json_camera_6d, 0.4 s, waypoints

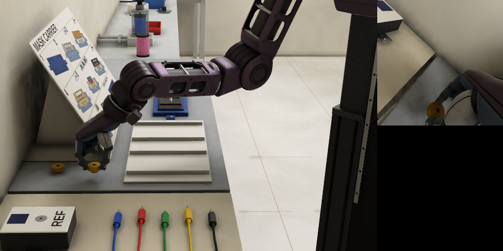R -193 80 1077, -1 92 38, -100 0 -3, 12, tips 13 22 104, 13 57 105, 5 37 55, -8 34 50, -18 33 46. Base. Camera 522, 1 -92 -38
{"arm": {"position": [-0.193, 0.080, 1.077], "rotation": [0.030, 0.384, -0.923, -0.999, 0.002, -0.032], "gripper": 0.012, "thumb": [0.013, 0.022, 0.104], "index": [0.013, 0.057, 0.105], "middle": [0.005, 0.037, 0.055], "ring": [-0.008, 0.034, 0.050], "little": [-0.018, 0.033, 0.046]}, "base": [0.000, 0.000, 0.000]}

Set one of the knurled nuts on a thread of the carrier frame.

{"arm": {"position": [-0.142, 0.034, 1.095], "rotation": [0.030, 0.384, -0.923, -0.999, 0.002, -0.032], "gripper": 0.000, "thumb": [0.014, 0.031, 0.102], "index": [0.014, 0.048, 0.103], "middle": [0.005, 0.037, 0.055], "ring": [-0.008, 0.035, 0.050], "little": [-0.018, 0.034, 0.044]}, "base": [0.000, 0.000, 0.000]}
